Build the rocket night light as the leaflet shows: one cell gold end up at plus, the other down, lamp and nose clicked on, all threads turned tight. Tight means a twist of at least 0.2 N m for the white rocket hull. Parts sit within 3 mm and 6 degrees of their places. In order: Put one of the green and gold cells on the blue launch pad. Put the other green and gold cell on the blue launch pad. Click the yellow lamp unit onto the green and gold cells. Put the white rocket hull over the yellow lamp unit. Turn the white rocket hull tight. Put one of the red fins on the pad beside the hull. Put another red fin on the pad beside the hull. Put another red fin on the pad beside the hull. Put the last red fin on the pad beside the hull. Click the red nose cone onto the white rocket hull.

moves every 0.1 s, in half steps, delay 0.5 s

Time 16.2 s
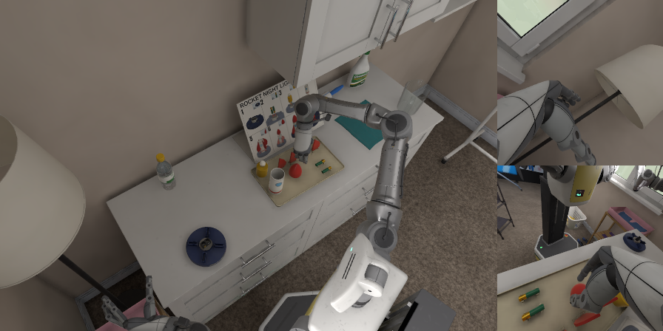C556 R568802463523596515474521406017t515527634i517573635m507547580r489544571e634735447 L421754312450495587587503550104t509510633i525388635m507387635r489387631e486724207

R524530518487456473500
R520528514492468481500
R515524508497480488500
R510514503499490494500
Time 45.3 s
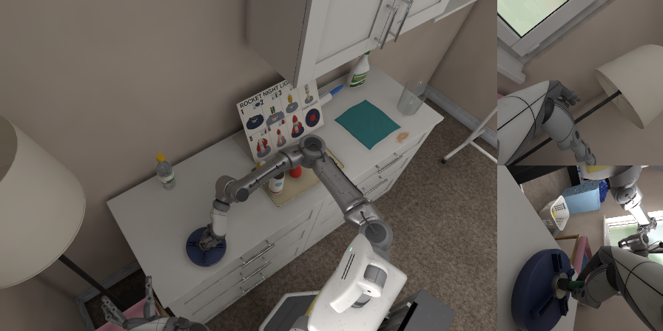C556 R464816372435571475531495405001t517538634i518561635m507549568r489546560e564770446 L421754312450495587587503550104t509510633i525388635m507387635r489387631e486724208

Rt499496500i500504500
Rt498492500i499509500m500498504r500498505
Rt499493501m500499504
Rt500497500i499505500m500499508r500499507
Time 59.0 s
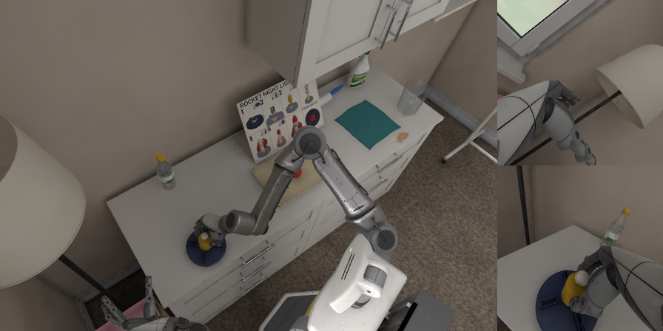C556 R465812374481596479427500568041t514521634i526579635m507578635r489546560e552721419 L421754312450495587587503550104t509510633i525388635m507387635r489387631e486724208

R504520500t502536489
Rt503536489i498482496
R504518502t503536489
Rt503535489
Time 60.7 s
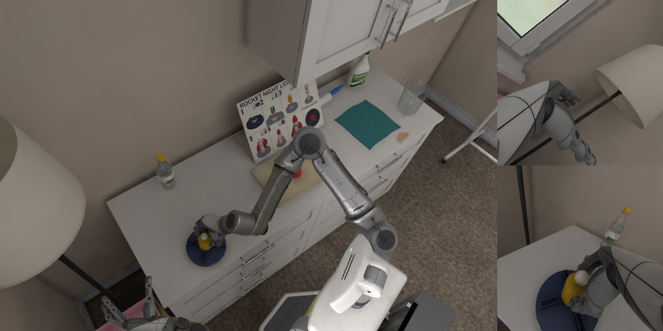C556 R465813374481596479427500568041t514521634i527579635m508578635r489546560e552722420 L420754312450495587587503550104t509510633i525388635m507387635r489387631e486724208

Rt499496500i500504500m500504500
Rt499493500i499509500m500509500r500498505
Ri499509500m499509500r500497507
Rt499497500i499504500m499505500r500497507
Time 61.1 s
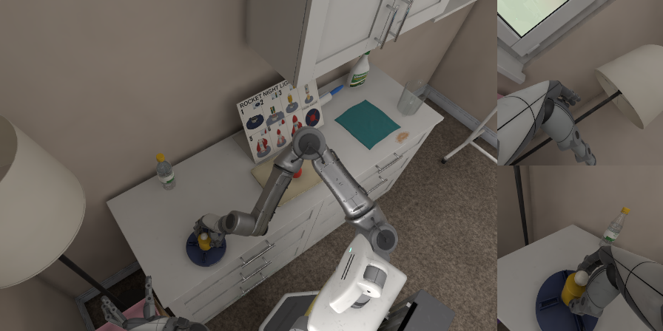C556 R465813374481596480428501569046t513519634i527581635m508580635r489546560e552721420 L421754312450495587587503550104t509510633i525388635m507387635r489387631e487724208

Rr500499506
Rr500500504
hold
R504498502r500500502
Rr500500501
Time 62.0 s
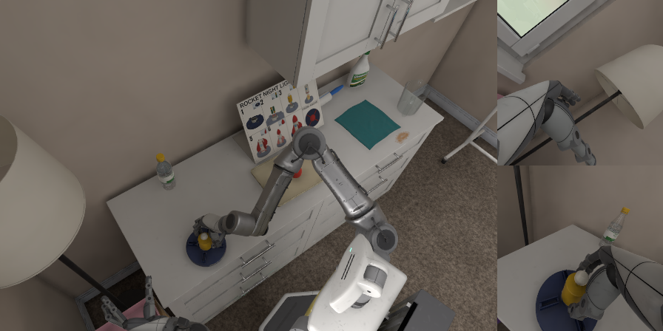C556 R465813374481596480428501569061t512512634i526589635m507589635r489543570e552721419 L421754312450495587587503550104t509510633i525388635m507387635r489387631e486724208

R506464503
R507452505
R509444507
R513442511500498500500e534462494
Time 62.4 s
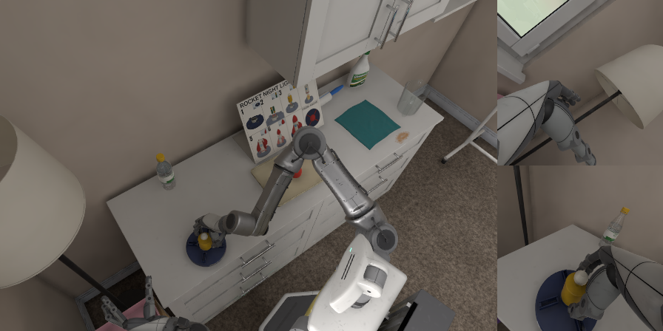C556 R465813374481596480428501569061t512512634i526589635m507590635r489543571e552721420 L421754312450495587587503550104t509510633i525388635m507387635r489387631e486724208

R527442525502490496500
R543444544501478494500
R563458566503464492500
R581472584505452489500e612492553
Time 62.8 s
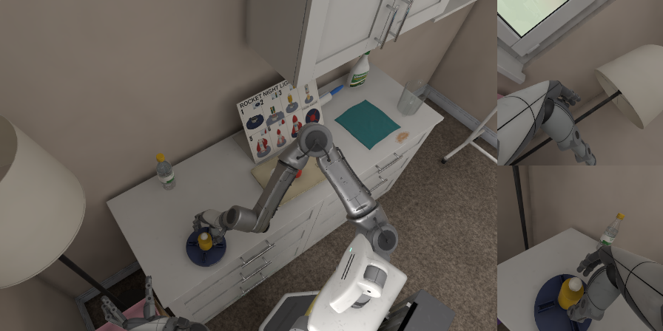C556 R466805375481596479428501569069t512508634i526594635m507594635r489543571e556716419 L421754312450495587587503550104t509510633i525388635m507387635r489387631e486724208

R590486591507446487500e616498548
R594492591509446489500e613506543
R594496591511446493500e611516539
R596496591512446497500e610528537
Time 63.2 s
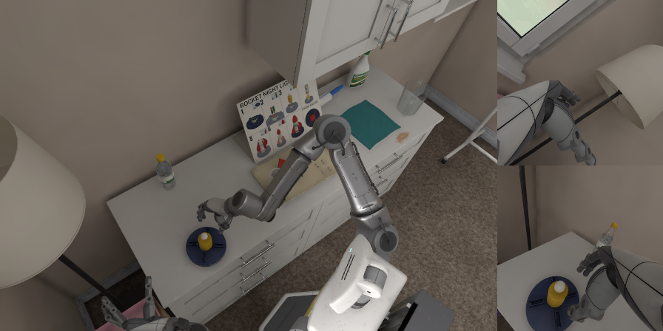C556 R473793382486597479421502561070t512508634i526594635m507594635r489543571e568709421 L420754312451495587587503550104t509510633i525388635m507387635r489387631e486724208

R600496590512446499500e610542537
R602496588510446501500e608554535
R602494588510446503500e606560529
R599494586511448505500e597560520
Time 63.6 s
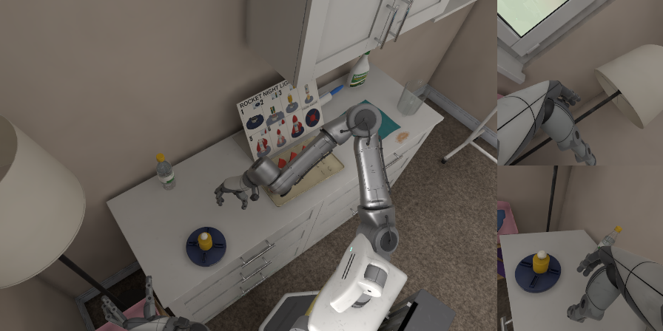C556 R492790401501598482404506526070t512508634i526594635m507594635r489543571e593708432 L421754312450495587587503550104t509510633i525388635m507387635r489387631e486724208

R595500581509450505500e584554511
R586510572507456505500e565548507
R562518554504468504500e539532504
R538520534502480500500
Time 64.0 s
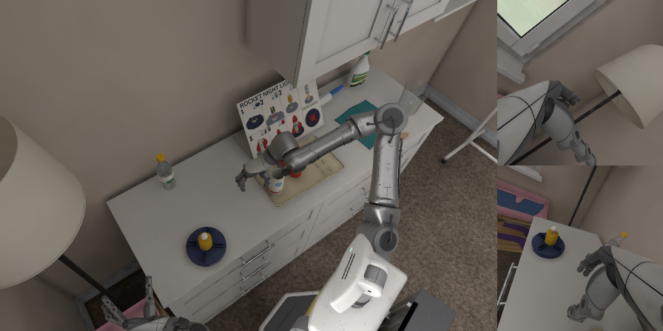C556 R516789423504600493402503482070t512508634i526594635m507594635r489543571e624720442 L421754312451495587587503550104t509510633i525388635m507387635r489387631e486724208

R518512514502490498500
R506504503
hold
hold
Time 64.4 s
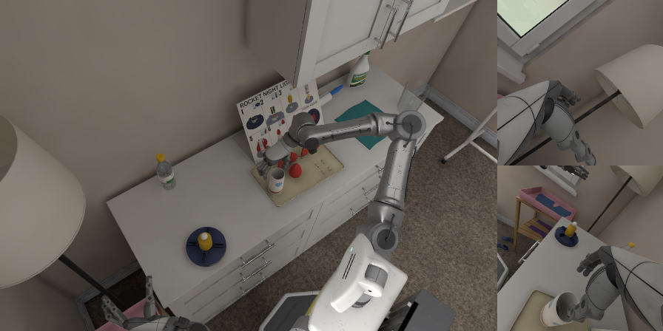C556 R533791439499600499412499453070t512508634i526594635m507594635r489543571e640731443 L421754312451495587587503550104t509510633i525388635m507387635r489387631e486724208

R500508498
R500522498500498500500
R500536500
R500542500
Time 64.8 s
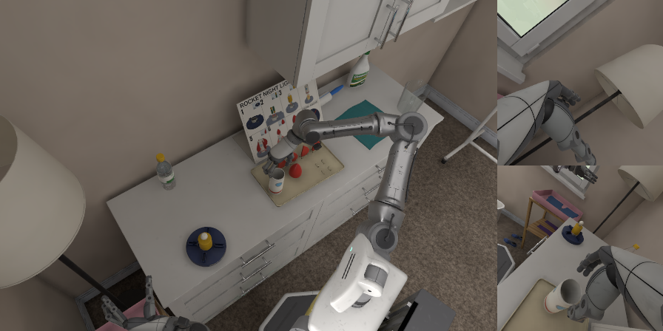C556 R535793441500600500414500449070t512508634i526594635m507594635r489543571e641732443 L421754312450495587587503550104t509510633i525388635m507387635r489387631e486724208

R500538498
R502532498t500503500i500498500m500498500
R502520500t501506500i500495500m500495500
R502512500
R502506498t501505500i500495500m500495500
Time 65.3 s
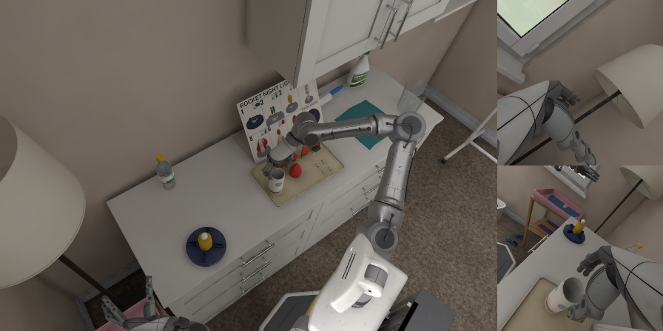C556 R535799441500600500414500448070t512508634i526594635m507594635r489543571e639733444 L421754312450495587587503550104t509510633i525388635m507387635r489387631e486724208

Rt501504500i500495500m500495500
Rt501504500i500495500m500495500
Ri500495500m500495500
Rt500499500i500500499m500495500
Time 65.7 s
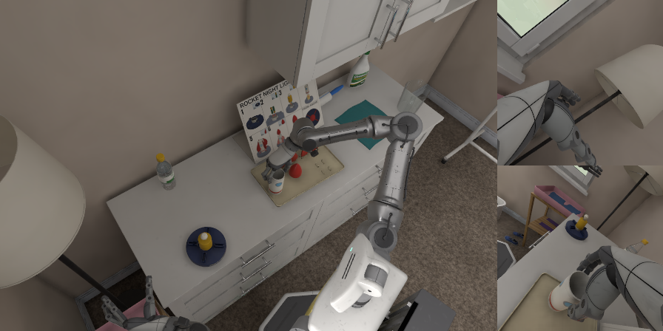C556 R534804441500600500414500448065t512511634i526592635m507592635r489543571e639734445 L421754312450495587587503550104t509510633i525388635m507387635r489387631e486724208

Rt501515498i499493499m500494498r500500499
Rt503532494i499486498m500488497r500500497
R502496500t504544487i498479496m500482494
R502490500t504542487r500500497
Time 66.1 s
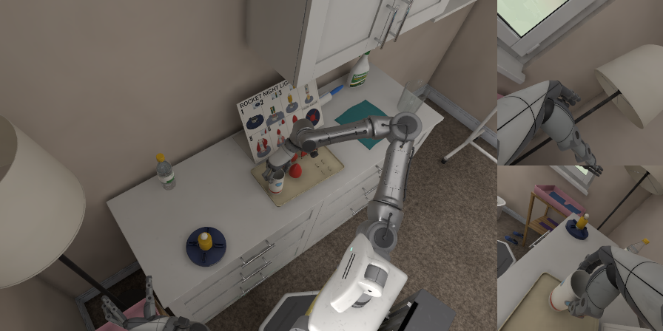C556 R534805441500600500414500448054t513515634i526586636m507586635r489543571e639735445 L421754312450495587587503550104t509510633i525388635m507387635r489387631e486724208

R502482500t504542486i497476495m499478493r500500497
R502474498t504542486r500500497
R502468498t504542486r500500497
R502470498t504542486r500501497e498488496
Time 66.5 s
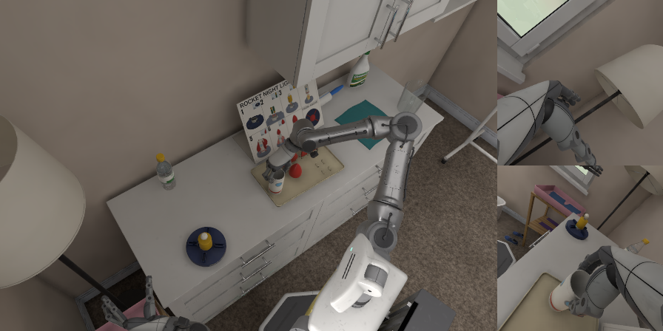C556 R534805441500600500414500448050t513518634i526585635m507584635r489543569e639735445 L421754312450495587587503550104t509510633i525388635m507387635r489387631e486724208

R502478500t504542486r500501497
R500488500t504542486r500501497
Rt504542486r500501498
Rt504542486
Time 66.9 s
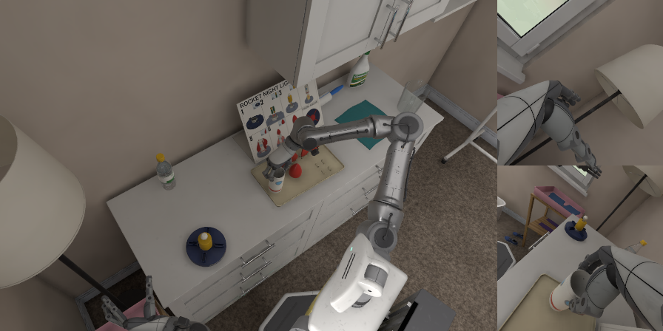C556 R534800441500600500414500448049t513519634i526585635m506584635r489543565e639734445 L421754312450495587587503550104t509510633i525388635m507387635r489387631e486724208

Rt504542486r500502499
Rt504542486
R502498498t504542486e498510504
Rt503542486e501526510
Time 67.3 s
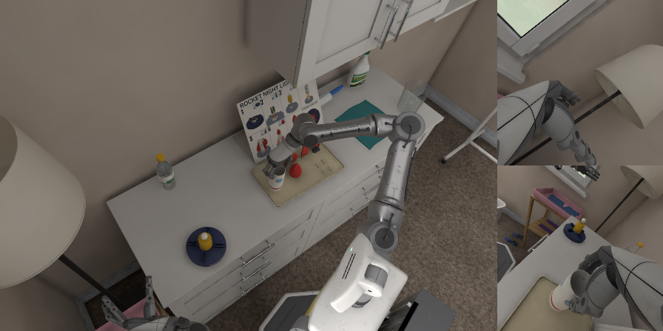C556 R534798441500600500414500448049t513518634i526584635m506584635r489544562e640733444 L421754312450495587587503550104t509510633i525388635m507387635r489387631e486724208

Rt503542486e503536514
Rt503542486e503532512
Rt503542486e501532512
Rt503542486e501528510
Rt503542486e499530510
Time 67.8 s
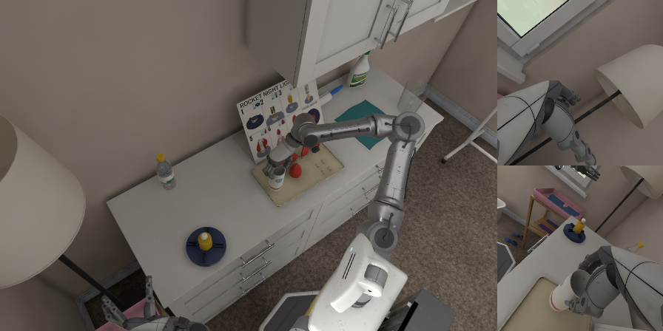C556 R534798441500600500414500448049t513518634i526584635m506584635r489547561e640735445 L421754312450495587587503550104t509510633i525388635m507387635r489387631e486724208

Rt503542486e497536512
Rt503542486e499530510
Rt503542486
Rt503542486
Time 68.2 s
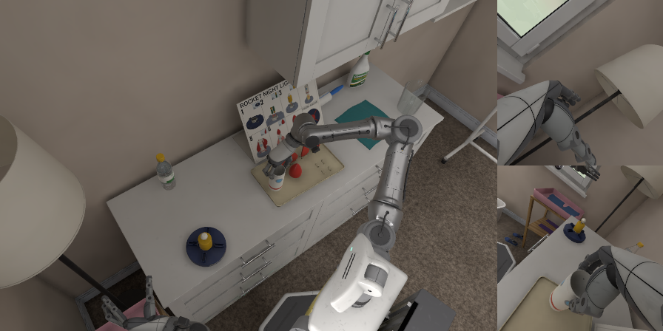C556 R534798441500600500414500448049t513518634i526584635m506584635r489547561e641740447 L421754312450495587587503550104t509510633i525388635m507387635r489387631e486724208

Rt503542486
Rt503542486m501479494
Rt503542486
R500494498500498500500t503542486
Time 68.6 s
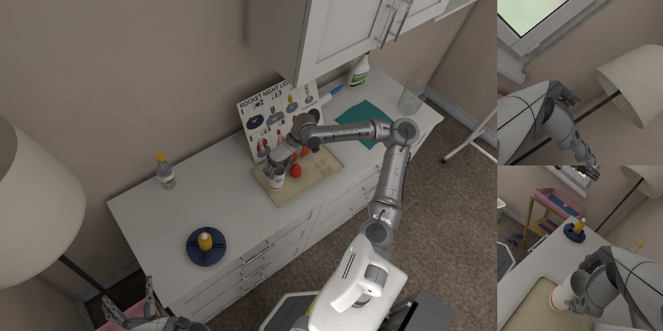C556 R534798441500600500414500448049t513518634i526584635m506584635r489547561e641747449 L421754312450495587587503550104t509510633i525388635m507387635r489387631e486724208

R493484491500494500500t503542486
R482472480500488500500t503542486
R460460462500476502500t503542486
R442454444500464502500t503542486
R426454429500456502500t503542486
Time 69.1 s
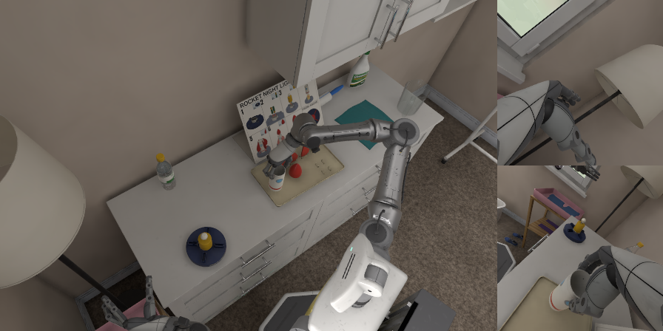C556 R534798441500600500415500448049t513518634i526584635m507584635r489547561e641747449 L421754312450495587587503550104t509510633i525388635m507387635r489387631e486724208

R417460420500450502500t503542486
R413462419500450502500t503542486
R415462418500452502500t503542486e359492495
R417458416500452502500t503542486
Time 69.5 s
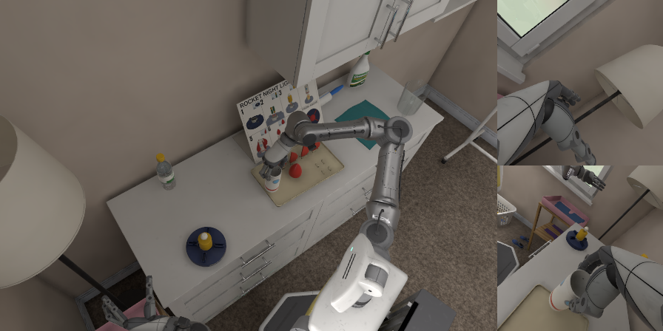C556 R528791435499600500422499437049t513518634i526584635m507584635r489547561e635746451 L421754312450495587587503550104t509510633i525388635m507387635r489387631e486724208

R419456416502454502500t503542486
R417460416502456500500t503542486e357490457
R417462416502456500500t503542486e359486442
R419464416500458498500t503542486e362484428
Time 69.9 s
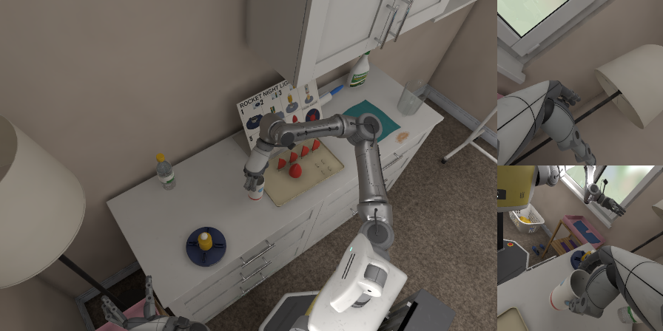C556 R508782416498600500453499412049t513518634i526584635m507584635r489547561e602746454 L421754312450495587587503550104t509510633i525388635m507387635r489387631e486724208

R421468416502460498500t503542486e366486413
R421474416502460498500t503542486e371488399
R425486421502462498500t503542486e382494392
R439504434502470498500t503542486e407502403
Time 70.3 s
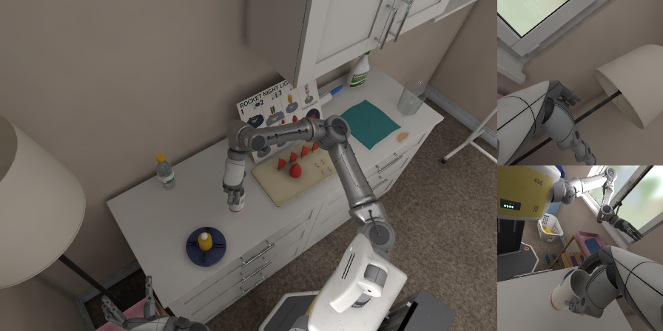C556 R492774401499600500482500402049t513518634i526584635m507584635r489547561e579744448 L421754312450495587587503550104t509510633i525388635m507387635r489387631e486724208

R455520450502478498500t503542486e431510421
R475530472500486500500t503542486e461518456
R491534489500492502500t503542486e480520484
R500534498t503542486
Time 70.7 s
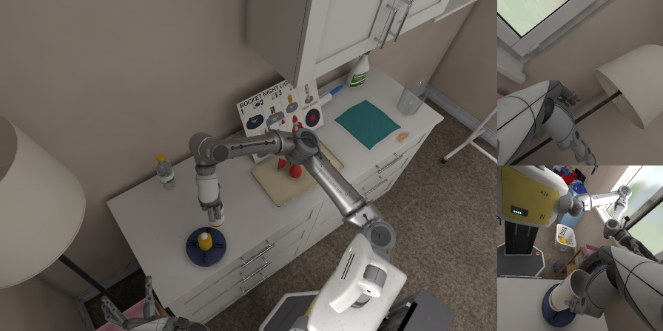C556 R474768383501600500513500401049t513518634i526584635m507584635r489547561e550741430 L420754312450495587587503550104t509510633i525388635m507387635r489387631e486724208

R504530500t503542486
R504520502t503542486
R504510500t503542486
R504504500t503542486
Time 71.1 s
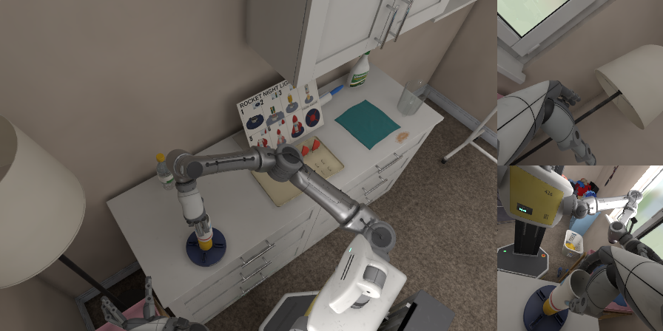C556 R465773373503600501528500404049t513518634i526584635m507584635r489547561e535743414 L420754312450495587587503550104t509510633i525388635m507387635r489387631e486724208

Rt503542486
Rt503542486
Rt503542486
Rt503542486
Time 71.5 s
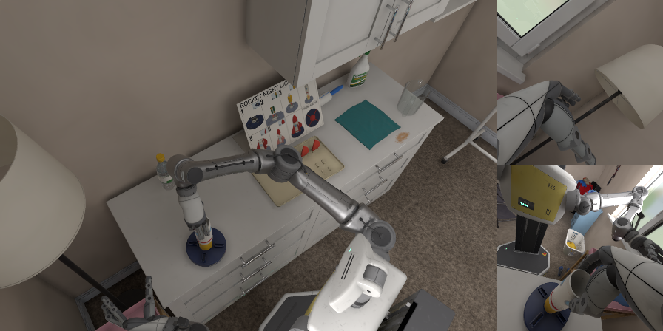C556 R464779373502600501528501404049t513518634i526584635m507584635r489547561e535746415 L421754312450495587587503550104t509510633i525388635m507387635r489387631e486724208

R502500502t503542486
R502502504500502500500t503542486
R502506502t503542486
R504510502t503542486
R504514500t503542486
R504518500t503542486
R502526500t503542486
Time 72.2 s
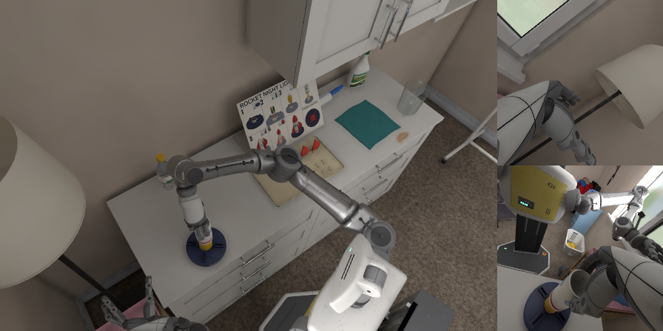C556 R464780373502600501528501404049t513518634i526584635m507584635r489547561e535747416 L421754312450495587587503550104t509510633i525388635m507387635r489387631e486724208

R504530502t503542486
R504532500t503542486e500516504
R504532500498500502500t503542486e501514506
R504532500t503542486
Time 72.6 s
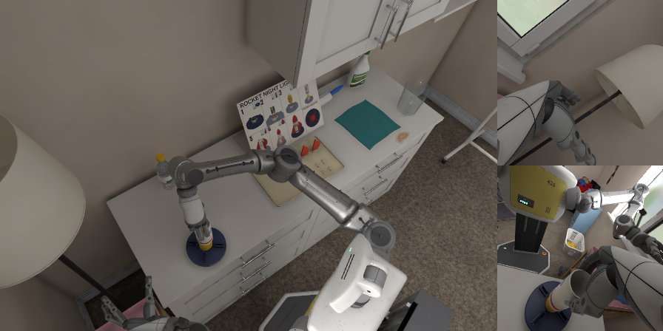C556 R464782374502600501527501404049t513518634i526584635m507584635r489547561e535748417 L421754312450495587587503550104t509510633i525388635m507387635r489387631e486724208

R504528500t503542486
R502522502t503542486
R502514502t503542486
R504510500t503542486
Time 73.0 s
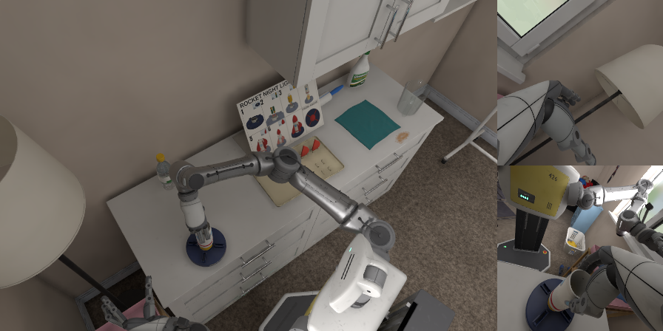C556 R464789374502600501527501404049t513518634i526584635m507584635r489547561e535752418 L420754312450495587587503550104t509510633i525388635m507387635r489387631e486724208

R504508500t503542486
Rt503542486
R504502500t503542486
Rt504542486
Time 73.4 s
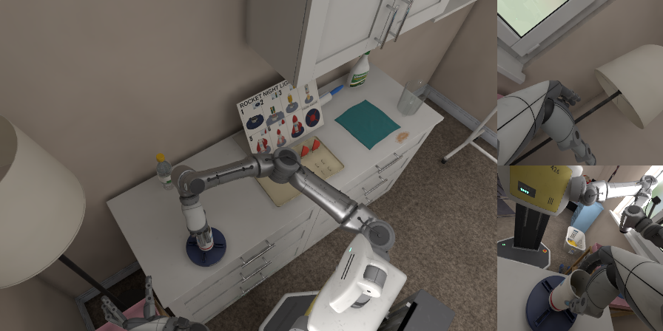C556 R464795374502600501527500404049t513518634i526584635m507584635r489547561e535755420 L421754312450495587587503550104t509510633i525388635m507387635r489387631e486724208

Rt504542486m499479494
Rt504542486
Rt504542486
R502502502500504500500t503540488i497478496m500480495
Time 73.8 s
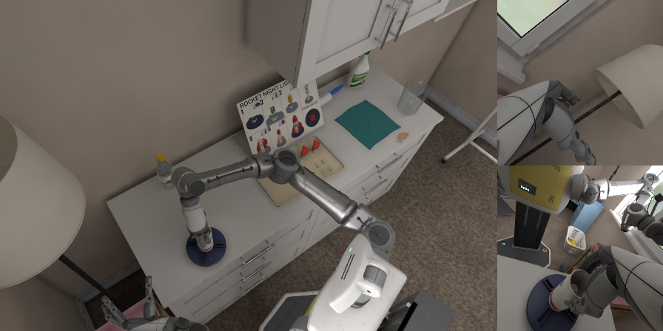C556 R464797374502600501527500404049t513518634i526584635m507584635r489547561e535757420 L421754312450495587587503550104t509510633i525388635m507387635r489387631e486724208

R504502502500518500500t503537489i497480496m500482495
R504502502500540500500t502534491m500483496
R502502502500570500500t502533491i497481497e550484551
R504502502500594500500t502532492i498482497m499484496
R504502502500604502500t502531492
R504502502500602502500t502530492m500485496e570436539
R504502502500596502500t502530492i497483497
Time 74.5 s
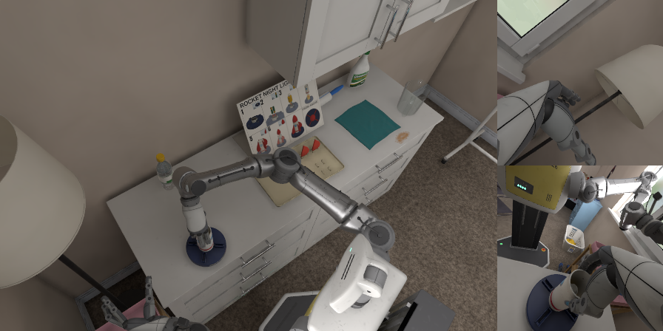C556 R464797374502600501522500402050t513518634i526584635m507584635r489547561e537757422 L421754312450495587587503550104t509510633i525388635m507387635r489387631e486724208

R502502502500592502500t502530493e545400491
R504502502500590502500t502530493
R504502502500588502500t502531493m499486497e514418464
R504502502500590502500t502530493e498440460
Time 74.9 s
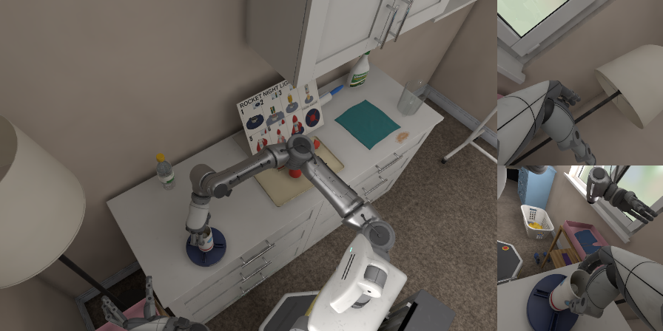C556 R464798374502600500453501412050t513518634i527584635m507584635r489547561e553746435 L421754312450495587587503550104t509510633i525388635m507387635r489387631e487724208

R504502502500598500500t502530493
R504502500500602500500t502530493
R504502500502604502500t502530493e451466431
R504502500502604500500t502530493
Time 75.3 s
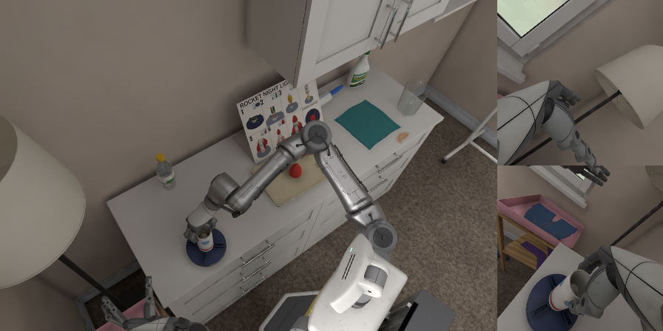C556 R465798374502600499411501454050t513517634i526584635m508584635r489547561e560731433 L421754312450495587587503550104t509510633i525388635m507387635r489387631e486724208

R502502500502606500500t502530493e440470402
R502502500504604498500t502530493
R504502500504604498500t502531493i498485497m500487497
R502502500502604498500t502531493
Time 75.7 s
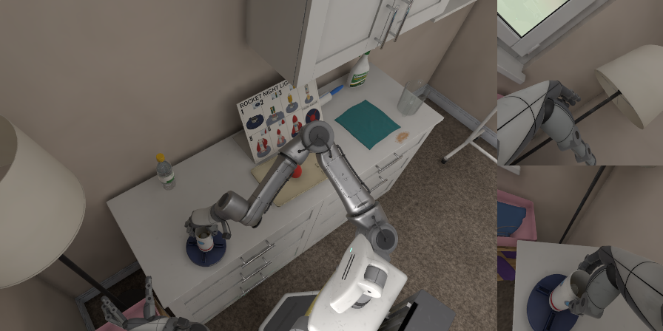C556 R465798374501600497402501522050t513517634i526584635m507584635r489547561e557721424 L421754312450495587587503550104t509510633i525388635m507387635r489387631e486724208

R502502500502604500500t502531493e442516409
R502502500502606500500t502531493
R502502500502606498500t502531493
R502502500502580498500t502531493i498485498e461530436
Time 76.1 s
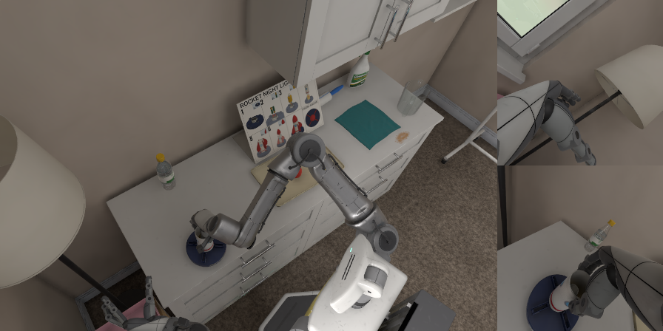C556 R465798373499600498453501588050t513517634i526584635m507583635r489547561e543715401 L421754312450495587587503550104t509510633i525388635m507387635r489387631e486724208

R502500500502540498500t502531493
Rt502531493
Rt502531493
Rt502531493
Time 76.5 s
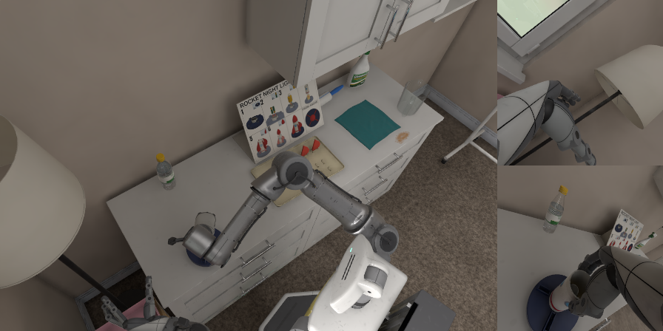C556 R465798373498600500529501596050t513517634i526583635m507583635r489547561e532719385 L421754312450495587587503550104t509510633i525388635m507387635r489387631e486724208

R502498500t502531493
Rt502531493
Rt502531493
Rt502531493
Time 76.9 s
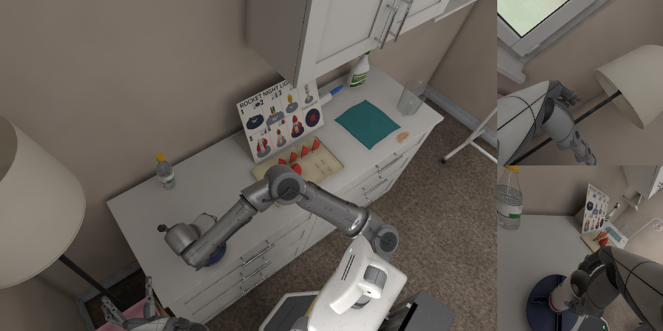C556 R465798373499600501553500585050t513517634i526583635m507583635r489547561e530720380 L421754312450495587587503550104t509510633i525388635m507387635r489387631e486724208

Rt501519497i499491499m500492498
R502500502500504500500t500503500i500498500m500499500
R502502500500506500500t500499500i500501500m500501500
hold
Rt500500499i500501500m500501500
R504500500t500499500i500501500
Rt499496500i500504500m500504500
R504498500500496502500t499493500i499508500m500508500r500498504
